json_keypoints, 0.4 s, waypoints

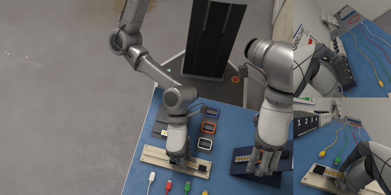R 644 -59 29, 26 35 -90, 96 -20 20, 6, tips 16 36 134, 16 67 136, 7 48 68, -11 47 60. L 691 80 371, 0 0 -100, -100 0 0, 104, tips 9 10 133, 25 -112 135, 6 -113 135, -11 -113 131. Camera 1021 -121 1155, -47 -9 -88, -17 99 -1
{"right": {"points": [612.4, -101.0, 137.4, 631.5, -56.4, 26.9, 656.2, -61.5, 32.1], "thumb": [16.1, 35.7, 134.2], "index": [16.4, 67.2, 135.8], "middle": [7.4, 48.2, 67.8], "ring": [-10.8, 46.7, 60.4]}, "left": {"points": [691.1, 80.0, 491.1, 628.9, 80.1, 371.3, 752.6, 80.2, 370.9], "thumb": [8.8, 9.9, 133.1], "index": [24.9, -112.5, 134.8], "middle": [6.5, -112.6, 135.3], "ring": [-11.4, -113.2, 131.3]}}

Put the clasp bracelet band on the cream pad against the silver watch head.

{"right": {"points": [620.6, -102.8, 137.6, 632.2, -57.4, 26.7, 651.6, -61.4, 28.8], "thumb": [17.2, 43.2, 132.0], "index": [18.6, 56.6, 132.9], "middle": [7.4, 49.1, 67.5], "ring": [-10.8, 46.2, 60.3]}, "left": {"points": [691.0, 79.7, 491.1, 628.9, 79.8, 371.3, 752.6, 79.9, 371.0]}}
